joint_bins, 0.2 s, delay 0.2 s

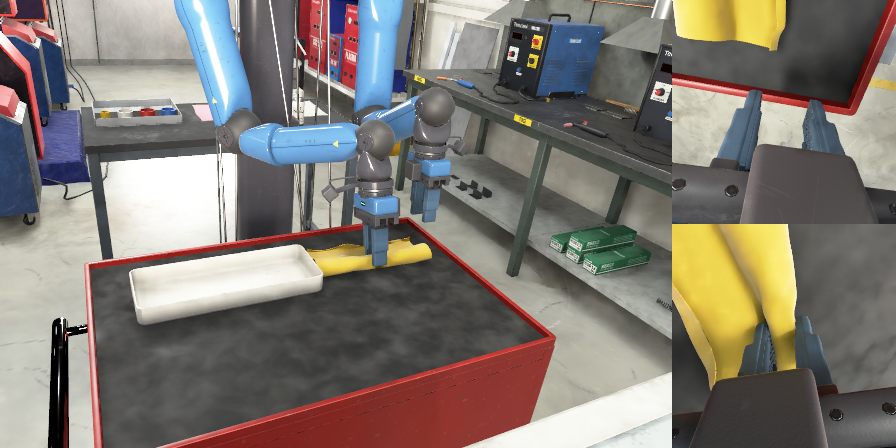R joints -36 13 93 -8 -94 -54, 485 38 979, 24 0 -97, 97 -2 24, 21. L joints -5 -5 122 0 -113 -87, 403 190 1017, 8 0 -100, -100 2 -8, 38. Torso joints 826. Base. Camera 1248 -419 1485, -81 39 -45, 40 91 7

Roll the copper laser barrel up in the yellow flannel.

130 136 132 128 117 124 29 128 128 128 128 128 128 103 128 128 128 128
